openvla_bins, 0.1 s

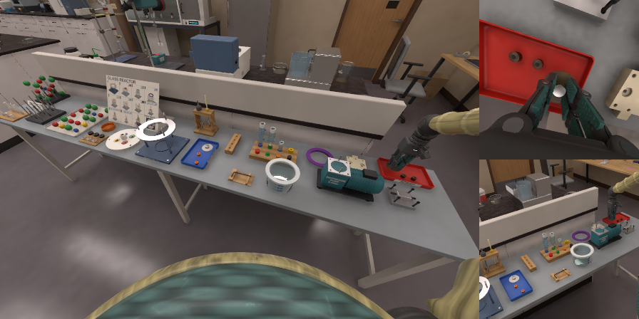R 780 22 862, 0 70 71, -94 -23 23, 20. Base. Head 0 46. Camera 693, 0 -70 -72

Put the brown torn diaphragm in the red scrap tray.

128 132 133 128 128 128 23 128 128 128 128 128
